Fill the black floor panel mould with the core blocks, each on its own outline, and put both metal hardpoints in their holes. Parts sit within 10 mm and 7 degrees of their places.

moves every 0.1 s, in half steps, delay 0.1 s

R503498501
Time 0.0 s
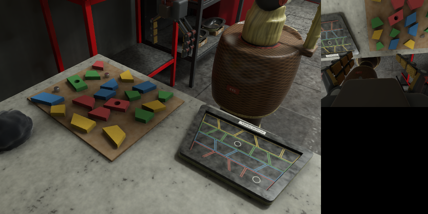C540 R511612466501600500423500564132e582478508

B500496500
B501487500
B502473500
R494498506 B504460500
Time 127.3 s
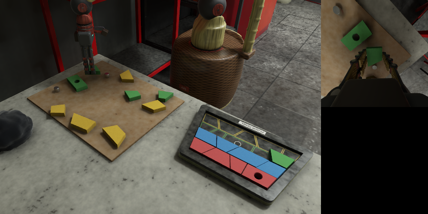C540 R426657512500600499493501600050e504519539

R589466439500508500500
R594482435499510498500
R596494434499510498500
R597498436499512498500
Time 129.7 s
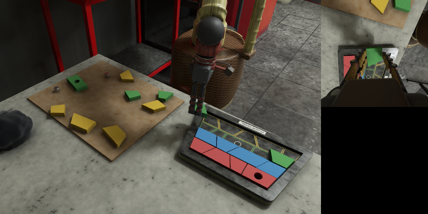C540 R542651433499600501539500592051e555513510

R594498435499512498500
R594498435499512498500
R595500437497512499500
R595502437497512499500
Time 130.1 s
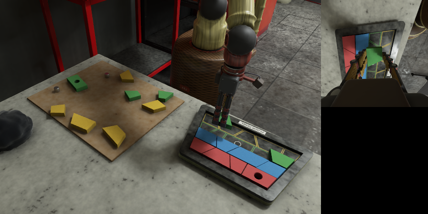C540 R562651419499600501547500588051e563517501

R593508437497510499500
R589514439497510497500
R576520449499510496500
R559522461499510498500
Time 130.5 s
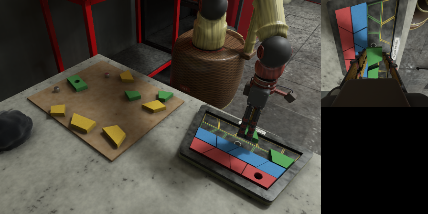C540 R581654406499600500554500584051e571524491

R538516475497508499500
R521510487497506499500
R509504497
R504502499
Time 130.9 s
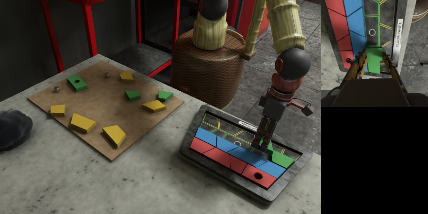C540 R588658401500600500558500581051e574528487

hold
hold
hold
hold
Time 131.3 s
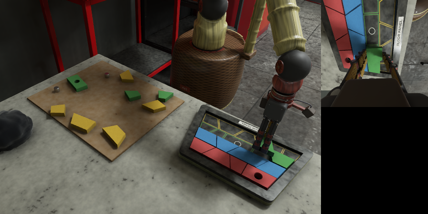C540 R588658401500600500558500581051e574528487

hold
R497496505
hold
R497494505
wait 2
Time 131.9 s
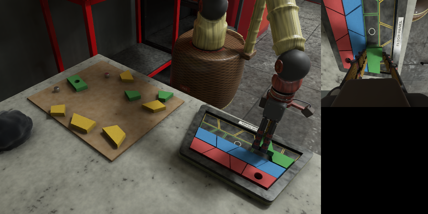C540 R588658401500600500558500581051e574528487

hold
R498502501
R497506499
R497512499
R498514501
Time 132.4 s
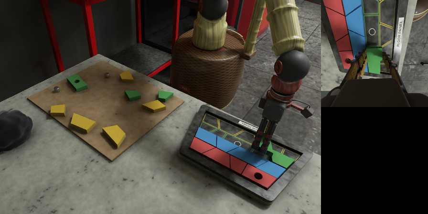C540 R588659401500600500558500581051e574529486

R501514502495500504500
R503512501488500508500
R504508501481500513500
R504508501480500515500
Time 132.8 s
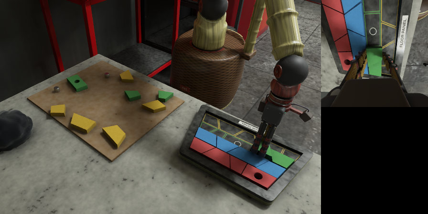C540 R588663400496600495558506581051e576529487

R505506503481500513500
R503504503485500511510
R501498504491500505509
hold
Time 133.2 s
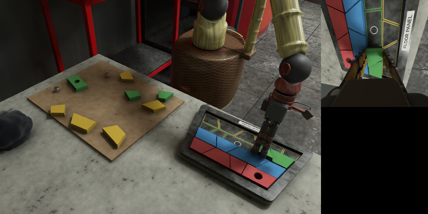C540 R589665400487598483557521580051e579528491

hold
hold
hold
hold
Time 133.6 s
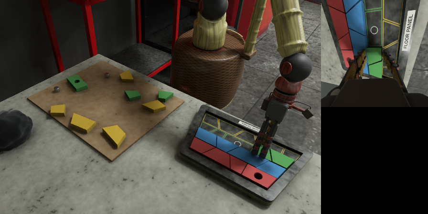C540 R588665400488598483557521579060e578528491

R499488503
R497478503
R490460508
R478450516500498500500
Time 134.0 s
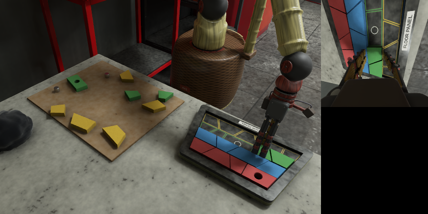C540 R588662400488598483557521579060e578526493

R454448526500490500500
R433460539500482500500
R418474546502472499500
R415486547503464501500
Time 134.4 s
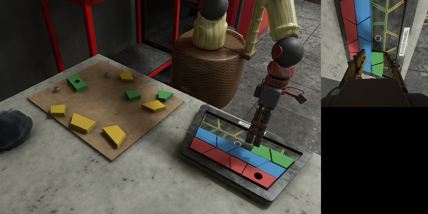C540 R578653406490598481550521584060e570518501

R413494548504460501500
R415496549504460501500
R413496548504460501500
R413496550503460501500
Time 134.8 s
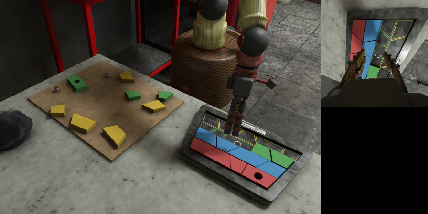C540 R560653416496598482524519595060e561514508

R413496550503460501500
R413496550504460501500
R411498549505460503500
R413498548503460503500
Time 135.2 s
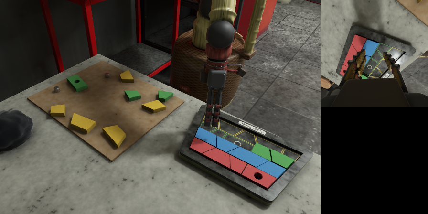C540 R542652426502599483496517598060e553512514

R413498550503460503500
R413496550503460503500
R413496550505462503500e461498503
R413496550505462503500
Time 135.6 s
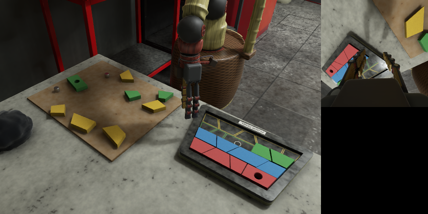C540 R524652435505599485468516594060e545511517

R413498550503460503500
R411500551504460505500
R411496551504460505500
R413496548504460505500
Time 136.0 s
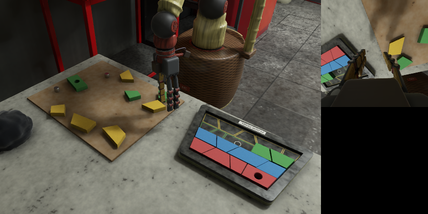C540 R506653445508599490443513581060e537511519

R413498548504460505500
R413498548504460505500
R411496549501460504500
R413496550501460504500
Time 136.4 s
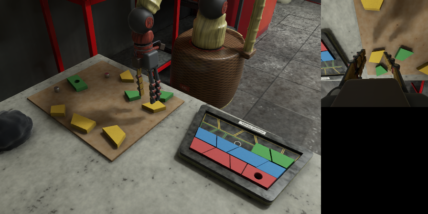C540 R488653455509599493422511562060e529513521

R413496550502460506500
R413498550504460505500
R411498549504460505500
R413498548502460506500
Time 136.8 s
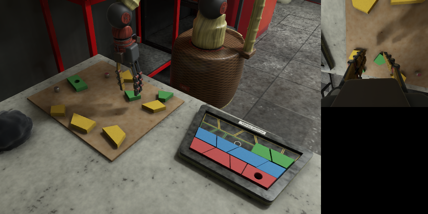C540 R470652465509600497408509537060e520515523

R413496548502460506500
R413496550502462506500
R413496548502462506500
R413498548502460506500
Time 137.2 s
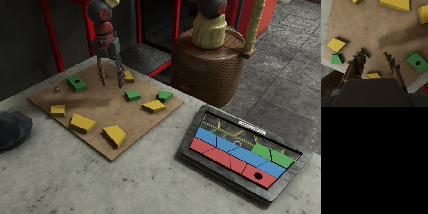C540 R451652475507600499401507510060e512518525

R415498547502460506500
R415500547500460506500
R415502547500460506500
R415508547499460504500
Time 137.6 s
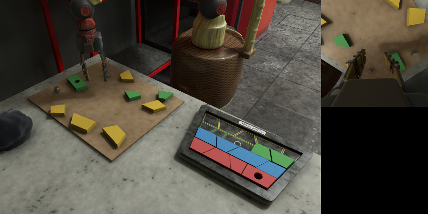C540 R433653485504600500402504481060e503522528

R418514544499460504500
R425518540499462504500
R441520532500464506500
R456520525500466506500
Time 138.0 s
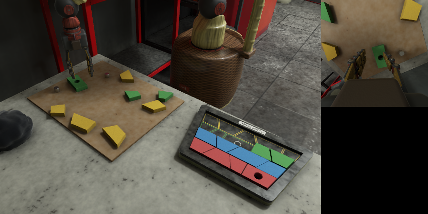C540 R416657494503600500411502454060e493528530

R473518515499472504500
R485510507499482503500
R497504503501490502500
hold
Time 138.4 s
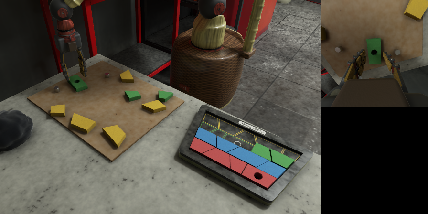C540 R411661497501600500420500440060e490531531

hold
hold
hold
R504498499
R505498496
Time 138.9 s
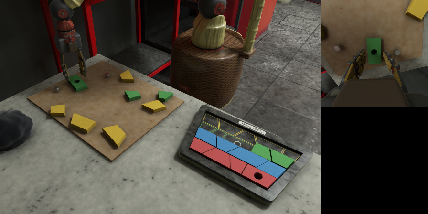C540 R410661497500600500421500439060e490531530

hold
hold
hold
R503506501e497518497
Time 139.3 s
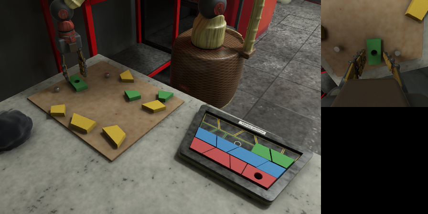C540 R411661496500600500421500439060e490531530

R504516501
R504528501
R502524499
R503522501
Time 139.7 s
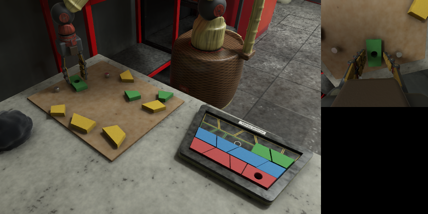C540 R411666496500600500421500439060e489534530

R503514501
R502504499
hold
hold
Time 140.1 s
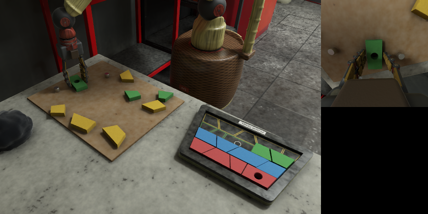C540 R411668496500600500421500439060e489535529

R503496501498500501485
hold
hold
hold
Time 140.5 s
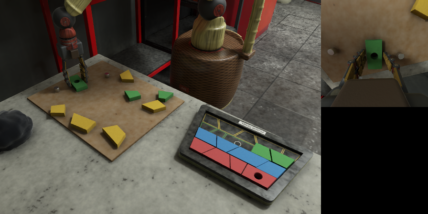C540 R411668496500600499421500439060e489535530

hold
hold
hold
hold
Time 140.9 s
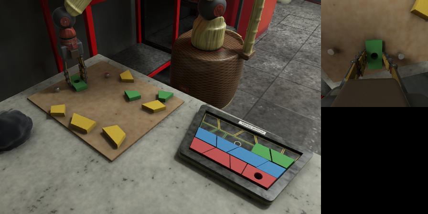C540 R411668496500600499421500439051e489535530

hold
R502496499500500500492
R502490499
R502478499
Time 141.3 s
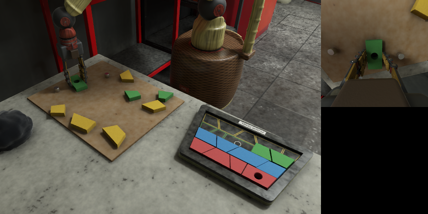C540 R411668496500600499421500439051e489535530

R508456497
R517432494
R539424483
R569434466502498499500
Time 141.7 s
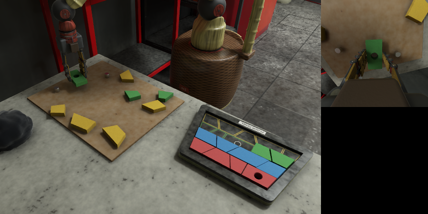C540 R414657495500600499421499439052e495528531

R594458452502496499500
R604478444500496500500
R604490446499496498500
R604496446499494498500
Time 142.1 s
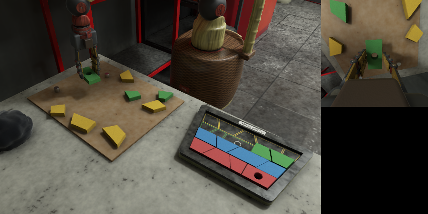C540 R434651484499600500422499437051e508520528

R606498446499494498500
R606498446499494498500
R606496446499494498500
R606496446499494498500
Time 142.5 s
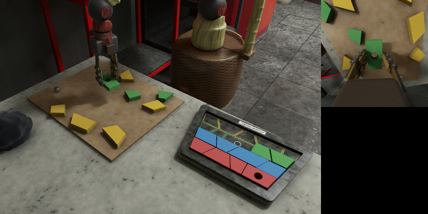C540 R456651473499600500425500434051e520516525

R606498446499494498500
R604498446497494499500
R604498446497494499500
R604498446499494496500
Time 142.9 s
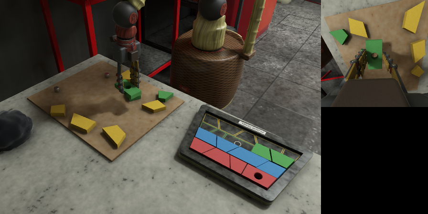C540 R478651461499600500428499431051e530513523

R604498446499494496500
R604498446499494498500
R605496448499494498500
R604496446
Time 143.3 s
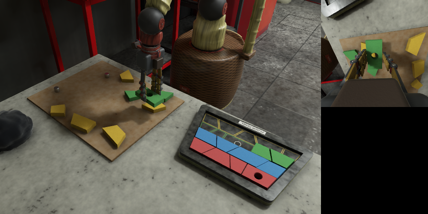C540 R499651450499600501431500428051e539512519

R604498446497496497500
R604498446497494497500
R604498446499494498500
R604496446499494498500
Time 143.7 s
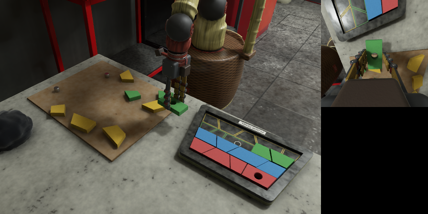C540 R521651439499600500434500425051e547513514

R604498446499494498500
R604496446499494496500
R604498446499494498500
R604500446497494499500
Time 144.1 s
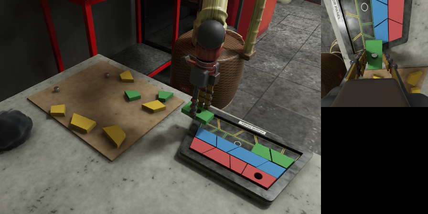C540 R543651427499600501437500423051e554515508

R604504446497494499500
R602508447499494496500
R593516450499494496500
R578522457
